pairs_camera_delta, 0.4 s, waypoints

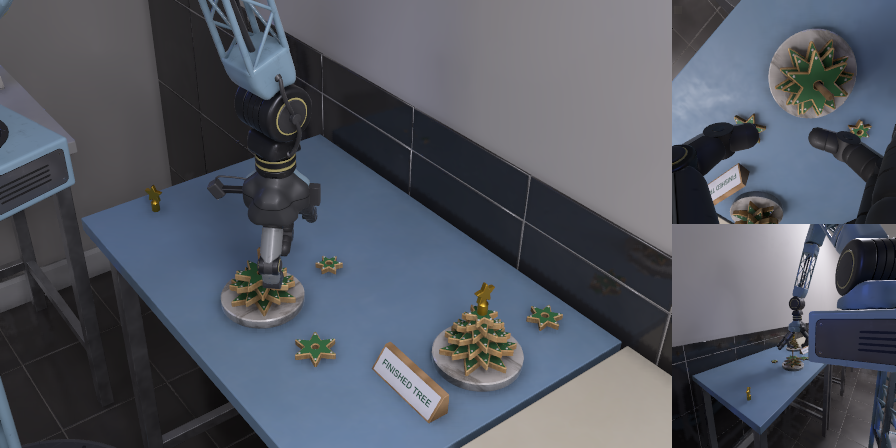R -88 64 1413, 0 82 57, 13 -56 82, 50, tips 0 -38 160, 30 122 159, 0 36 161, -30 125 157. Camera 971, -1 -82 -57

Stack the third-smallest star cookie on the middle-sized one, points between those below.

position x=+54 y=+102 z=-19 rotation rx=+0.0 ry=+15.8 rz=+10.6 grip=-1 thumb thumb_x=+0 thumb_y=+0 thumb_z=+0 index index_x=+0 index_y=+3 index_z=-3 middle middle_x=+0 middle_y=+0 middle_z=+0 ring ring_x=+0 ring_y=+0 ring_z=+0
